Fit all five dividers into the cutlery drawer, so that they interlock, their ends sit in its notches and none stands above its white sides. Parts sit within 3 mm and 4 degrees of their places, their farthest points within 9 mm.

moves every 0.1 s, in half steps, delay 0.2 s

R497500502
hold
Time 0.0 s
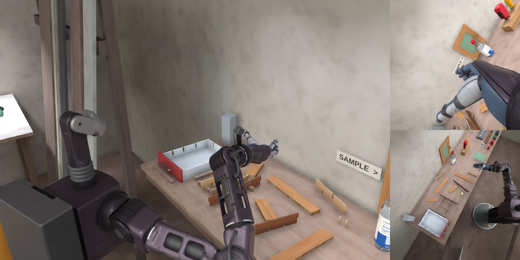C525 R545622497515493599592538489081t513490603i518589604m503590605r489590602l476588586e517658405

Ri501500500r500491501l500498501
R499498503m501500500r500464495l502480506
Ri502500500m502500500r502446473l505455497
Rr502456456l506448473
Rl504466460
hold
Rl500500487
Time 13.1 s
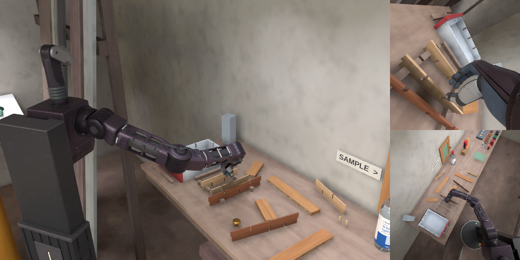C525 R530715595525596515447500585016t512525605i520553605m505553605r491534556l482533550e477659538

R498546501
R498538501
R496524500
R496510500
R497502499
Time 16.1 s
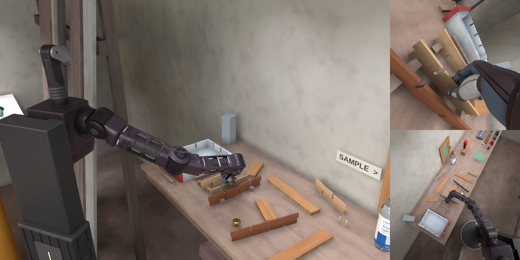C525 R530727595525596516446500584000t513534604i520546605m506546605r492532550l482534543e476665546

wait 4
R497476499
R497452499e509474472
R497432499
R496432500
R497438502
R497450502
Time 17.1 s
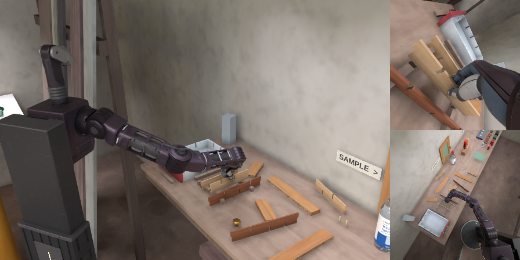C525 R531717595525596516446500584000t513534604i520546605m506546605r492532550l482534543e477661541

R498470501
R497488499
hold
hold
hold
R487498517499512498500
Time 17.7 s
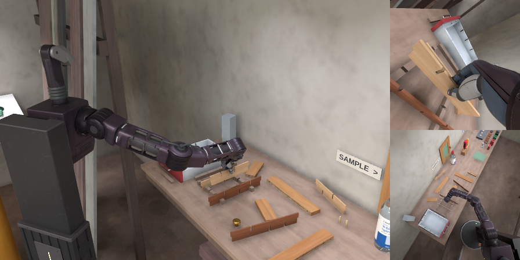C525 R530709595525596516446500584000t513534604i520546605m506546605r492532550l482534543e478656537

R474496535497524499500
R464496550497534499500
R459494558500538500500
R457496561500540500500
R457496561500540500500
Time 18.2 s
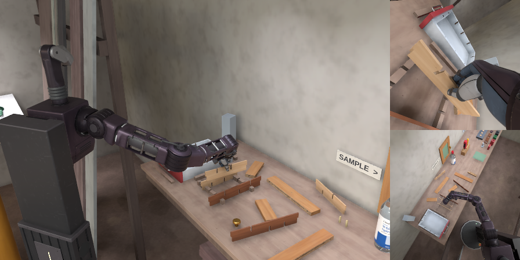C525 R526709603528596510462501592000t513534604i520546605m506546605r492532550l482534543e478655534

R458496563500540500500
R458496563501542502500
R456496564499542503500
R457496561499542503500
R458496563500542500500
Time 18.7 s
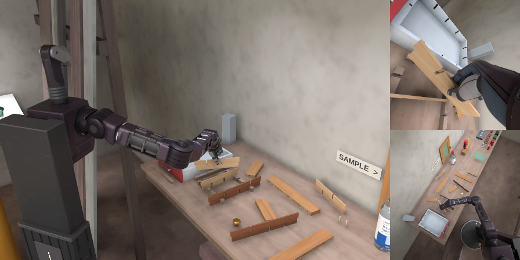C525 R516708618529596499496502600000t513534604i520546605m506546605r492532550l482534543e479653535

R460496562500542500500
R461494561500540500500
R461494561500540500500
R461496561500540500500
R459496560498542501500e477530585
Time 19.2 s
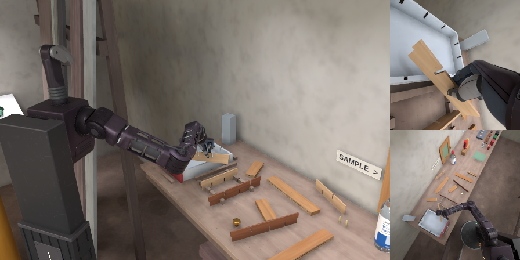C525 R506707633526596489531502595000t513534604i520546605m506546605r492532550l482534543e476666549

R463496556498538501500e486508577
R463494553500534500500e505476569
R464496550500532500500e525438564
R465496548500532500500e532408569
R468498546499532503500e524400578
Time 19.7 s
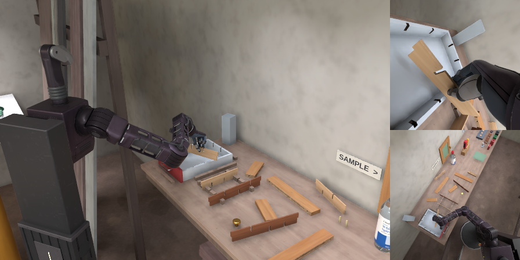C525 R497707648520596481560503580000t513534604i520546605m506546605r492532550l482534543e472671568

R466502549499534503500e504408588
R468506548498534501500e485426591
R473516538500528500500e477458573
R483528523500518500500e477488545
R492524507e487502521
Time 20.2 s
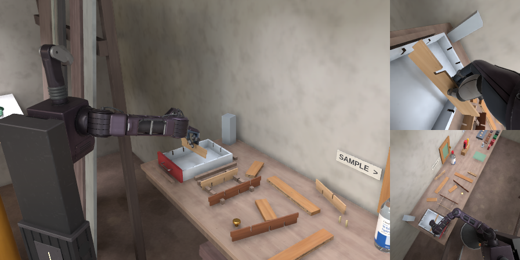C525 R489708660513596475581505559000t513534604i520546605m506546605r492532550l482534543e475650589

R496510500e496496509
Re501496502
hold
hold
R497502499498500497500
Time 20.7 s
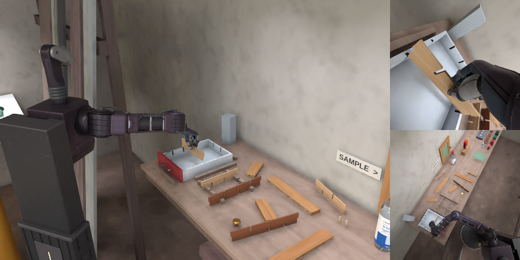C525 R488711662511596475584505555000t513534604i520546605m506546605r492532550l482534543e473647595

R498504497497500495500
R498508497e496496509
R497510499e498490508
R497508499e498492508
R496506500e498494508
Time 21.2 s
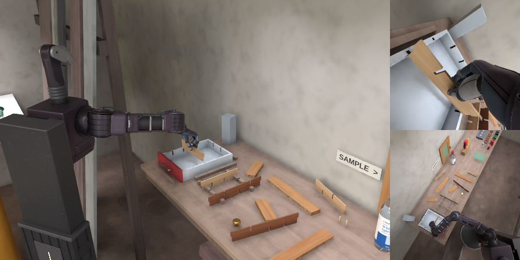C525 R488713662513595473584504555000t513534604i520546605m506546605r492532550l482534543e472648596

Re499496505
R496502500
R496504500e498492508
R497506499e499490505
R500506500504500502500e501494502
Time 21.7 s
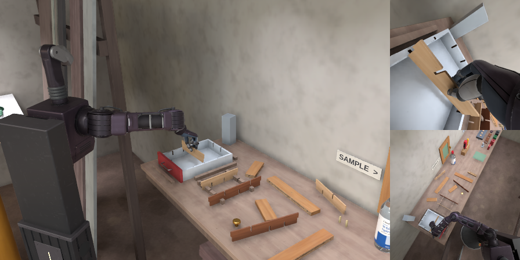C525 R488715662513595473584504555000t513534604i520546605m506546605r492532550l482534543e471646598

R501508497e502496496
R501506497504500502500
hold
hold
hold
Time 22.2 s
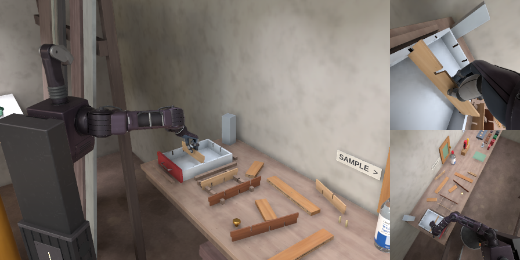C525 R488716662512596475584504555000t513534604i520546605m506546605r492532550l482534543e472644598

hold
hold
R498498497
hold
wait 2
R499504498498502501500
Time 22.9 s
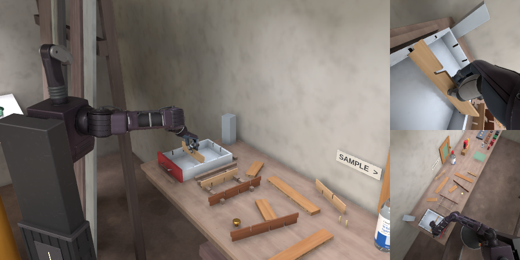C525 R488716662512596475584504555000t513534604i520546605m506546605r492532550l482534543e472644598

R500510500
R498512501
R497510499
R499508498
R499508498
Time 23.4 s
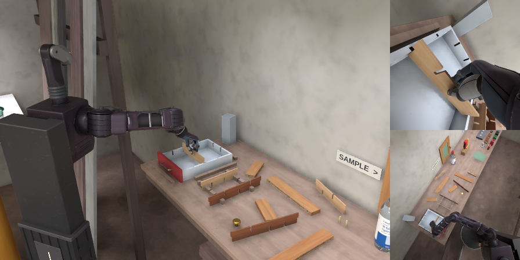C525 R488719662511596474584505554000t513534604i520546605m506546605r492532550l482534543e471646599

R497506499
R497506499501500497500
R496506498504500495500
R496506498505500493500
R496504498
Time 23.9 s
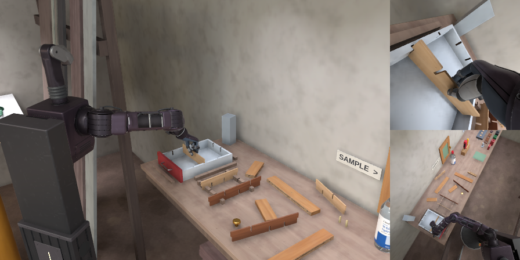C525 R489721662512596475584504554000t513534604i520546605m506546605r492532550l482534543e470647599

hold
hold
hold
R498498497502500496500
R498498497503500494500
R498498497502500496500
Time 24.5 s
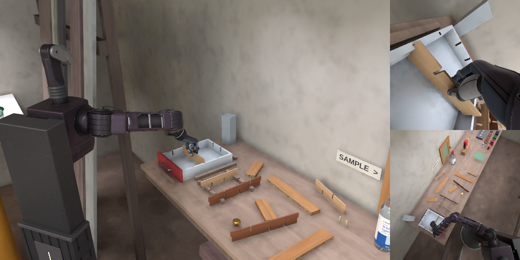C525 R488721662514596477584501554000t513534604i520546605m506546605r492532550l482534543e470648599

hold
R499500498
R498502497501500497500
hold
hold
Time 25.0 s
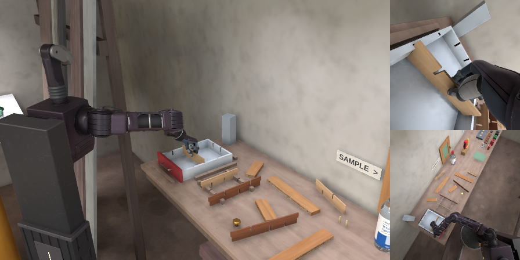C525 R488721662517596478584498554000t513534604i520546605m506546605r492532550l482534543e470648598

hold
R498500497502500496500
R498500497504500495500
hold
R500500496500500500500
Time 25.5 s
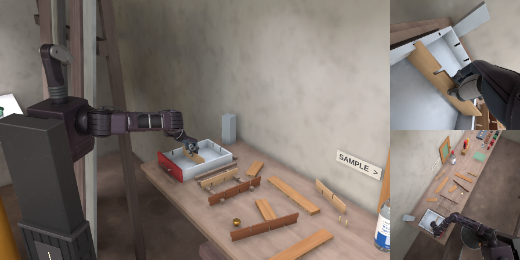C525 R488722662518596479584496554000t513534604i520546605m506546605r492532550l482534543e470648598

R500502496
R500502496501500497500
R498502497
hold
hold
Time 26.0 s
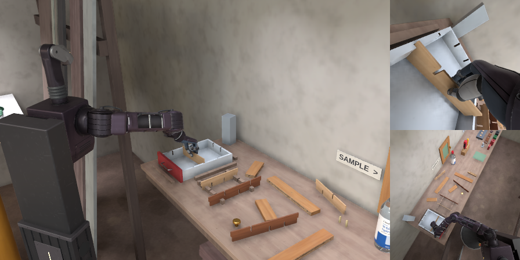C525 R488722662519596480584494555000t513534604i520546605m506546605r492532550l482534543e470648598

R500500496501500497500
R500500496504498495500
R500500496502500496500
R500500496500500500500
R500502496
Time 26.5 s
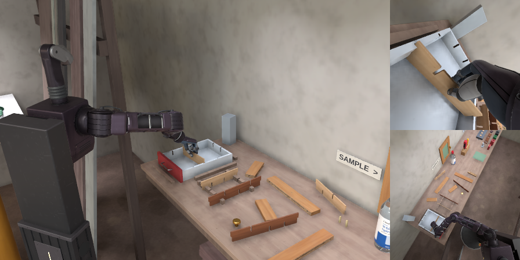C525 R488722662522596482583491555000t513534604i520546605m506546605r492532550l482534543e470649598

R500504496501500497500
hold
hold
hold
R501502495
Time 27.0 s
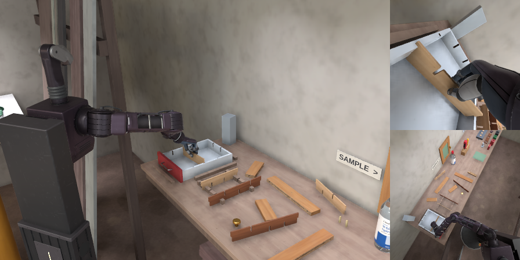C525 R488723662523596482583491555000t513534604i520546605m506546605r492532550l482534543e470649598

R501502495501498497500
R501504493502498496500
R501506493502500496500
hold
hold
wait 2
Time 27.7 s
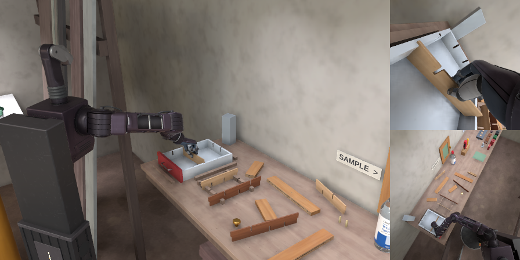C525 R488723662525596484582488556000t513534604i520546605m506547605r492532550l482534543e470650597

R500504496501500497500
R498508497502500496500
R498510497502500496500
R500510496
R500510496
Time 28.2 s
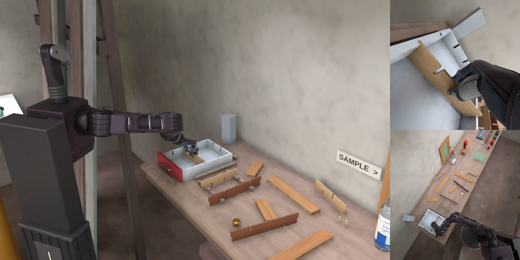C525 R488724662526595484582487556000t513534604i520546605m506547605r492532550l482534543e470650598

R499508498
R499504498
hold
hold
Rt502513495i498493498m499493497
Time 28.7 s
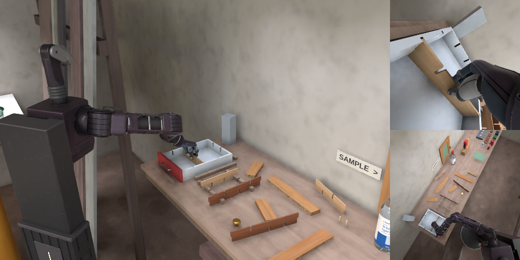C525 R488726662526595485582486556000t513534604i520546605m506547605r492532550l482534543e470652598

Rt501500500i500499500m500499500
Rt500498500i500502500m500502500
R499502498t500496500i500504500m500504500
Rt500493499i500507499m500507499r500500501l500500501
Rt500492499r500501503l500500503
Rt500495500i500503500m500503500r500500503l500499502
Rr500502504l501499504
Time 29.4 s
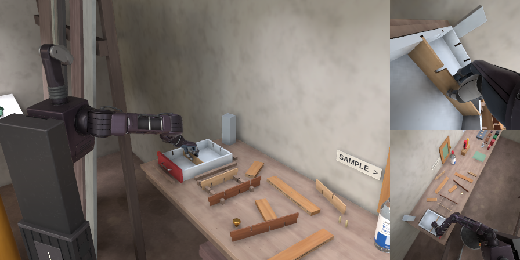C525 R489726661526595485582486556008t513530604i520551606m506551606r492532550l482534544e470652598

R497484499r500501503
R497460499l500499503e512472498
R500434496500502500500
R504416491500504500500l500500502e526440485
R513420479502512503500e524434486
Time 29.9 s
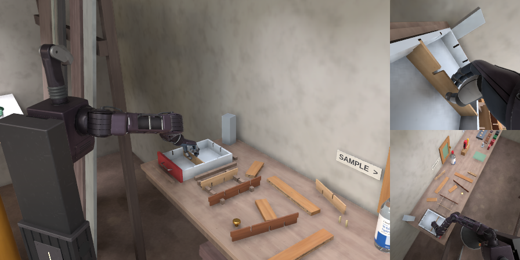C525 R488723662526595485582486556017t513525604i520554606m506554606r492533555l482533548e471650597

R527442462503524505500e523438480
R537472449506534506500e517454481
R539492443506536506500e517476474
R540498445507536505500e515482473
R539502443507534505500e515486470
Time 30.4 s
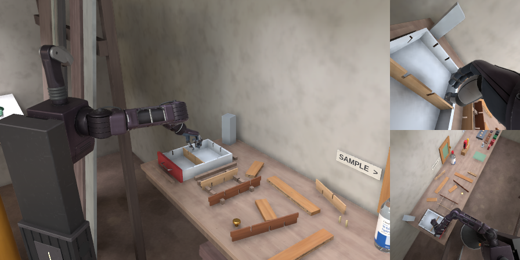C525 R493708655521596484590487543017t513525604i520554606m506554606r492533555l482533550e476636593

R540500445507534505500e516492468
R539504443507536505500e516498463
R539502443509536504500
R539502443509536504500
R539504443509534504500
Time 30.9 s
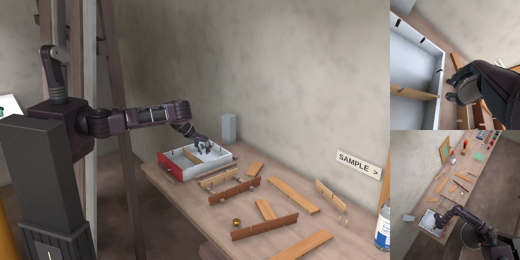C525 R503709641512598485599490512017t513525604i520554606m506554606r492533555l482533550e480633585

R539502443508534502500
R537502444510534501500
R537502444509536500500
R537502444509536500500
R537502444509534500500
